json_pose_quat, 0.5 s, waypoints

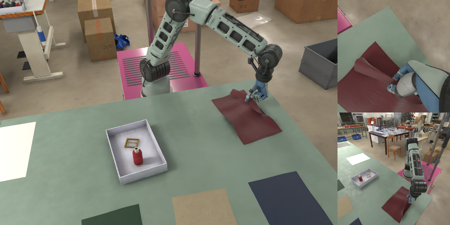R 740 255 884, 11 -70 -71, -11 70 -71, 0, tips 13 34 103, 14 47 104, 6 38 53, -9 36 47, -18 35 43. Camera 1642 -266 1672, -75 14 -65, 22 98 -4
{"arm": {"position": [0.740, 0.255, 0.884], "rotation": [0.027, -0.073, 0.921, -0.381], "gripper": 0.000, "thumb": [0.013, 0.034, 0.103], "index": [0.014, 0.047, 0.104], "middle": [0.006, 0.038, 0.053], "ring": [-0.009, 0.036, 0.047], "little": [-0.018, 0.035, 0.043]}}

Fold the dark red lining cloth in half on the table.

{"arm": {"position": [0.739, 0.256, 0.882], "gripper": 0.009, "thumb": [0.013, 0.022, 0.105], "index": [0.013, 0.057, 0.105], "middle": [0.006, 0.037, 0.058], "ring": [-0.009, 0.035, 0.051], "little": [-0.017, 0.033, 0.046]}}
